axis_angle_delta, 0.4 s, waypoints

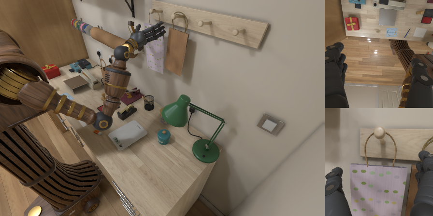R 700 -310 628, 94 16 31, 13 -98 13, 126, tips 0 -82 141, 23 81 143, 0 80 143, -23 82 142. L 342 515 764, 0 0 -100, 0 -100 0, 126, tips 0 76 145, 23 -74 147, 0 -74 147, -23 -74 147. Camera 88 -991 879, 54 51 -67, 70 -71 2

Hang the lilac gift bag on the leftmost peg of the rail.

right position: -2.1 0.1 -0.1; rotation: -0.98 -0.13 -0.14 5.3; thumb: 0.0 -0.1 -0.1; index: 0.0 0.1 0.0; middle: 0.0 0.1 0.0; ring: 0.0 -0.1 0.0
left position: -0.1 0.0 0.0
